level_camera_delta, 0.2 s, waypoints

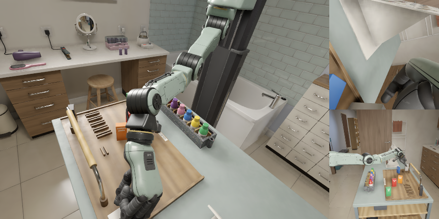R -42 438 166, -47 81 -35, 61 0 -79, 18, tips 20 30 149, 20 83 150, 8 52 89, -14 48 80. Base. Camera 527, 7 61 79, 99 -12 0

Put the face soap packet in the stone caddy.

R501502500500500500501t500500500i500499500m500500501r500500500 B500500500
